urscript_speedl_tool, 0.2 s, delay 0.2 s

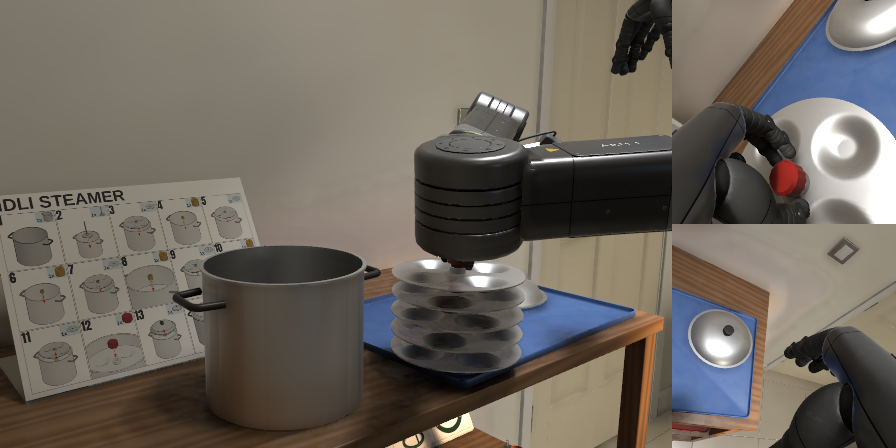R 481 -56 1060, 0 100 0, -32 0 95, 96, tips 15 -12 123, 21 106 124, 4 106 125, -13 107 122, -28 104 102. L 184 227 965, 0 100 -1, 32 -1 -95, 38, tips 15 -20 124, 24 -73 125, 6 -73 125, -10 -41 64, -22 -39 56. Base. Camera 403, 0 18 98, 100 0 0

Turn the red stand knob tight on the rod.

speedl(in_tool([0.000, 0.003, 0.001, 0.00, 0.00, 0.00]), a=5) # right
rq_move(0) # right
set_thumb([0.000, 0.000, 0.000]) # right
set_index([0.000, 0.000, 0.000]) # right
set_middle([0.000, 0.000, 0.000]) # right
set_ring([0.000, 0.000, 0.000]) # right
set_little([0.000, 0.000, 0.000]) # right
speedl(in_tool([0.001, -0.002, 0.002, 0.04, 0.01, -1.45]), a=5) # left
rq_move(178) # left
set_thumb([0.001, -0.024, 0.000]) # left
set_index([-0.002, 0.020, 0.000]) # left
set_middle([0.004, 0.027, -0.001]) # left
set_ring([0.000, 0.000, 0.000]) # left
set_little([0.003, 0.000, 0.005]) # left
set_base([0.000, 0.000, 0.00])
